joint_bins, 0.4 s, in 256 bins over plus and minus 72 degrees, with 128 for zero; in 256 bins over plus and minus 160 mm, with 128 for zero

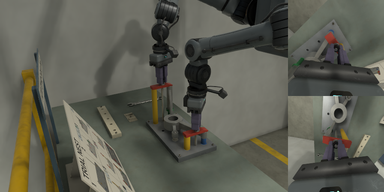R joints 122 33 -129 105 -64 21 -135, 492 -217 225, 0 0 -100, 93 37 0, 16. L joints 94 9 -109 90 -71 4 125, 468 16 112, 0 0 -100, 71 70 0, 16. Torso joints 488. Camera 919 677 587, -32 -86 -40, -92 38 -6

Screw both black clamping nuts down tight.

122 131 136 126 121 124 186 0 134 126 119 130 137 133 71 0 130
